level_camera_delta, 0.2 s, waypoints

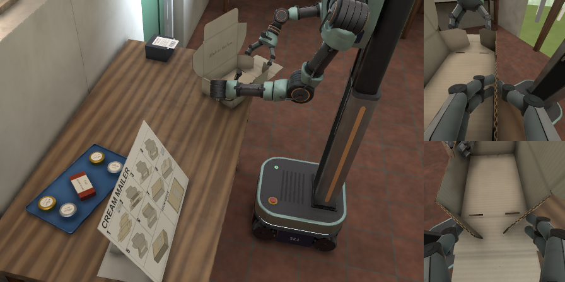R 273 1107 1691, -42 74 -52, -77 0 63, 104, tips 0 -61 146, 12 60 147, -12 60 147. L 200 1104 1462, 53 50 68, 77 5 -64, 0, tips 0 9 145, 12 -5 146, -12 -5 146. Base. Camera 1944, 3 70 72, 100 -5 0

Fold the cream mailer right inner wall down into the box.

R479502474501500500501t500500500i500500500m500500500 L500503500500500500500t500475485i500517491m500518490 B500500500
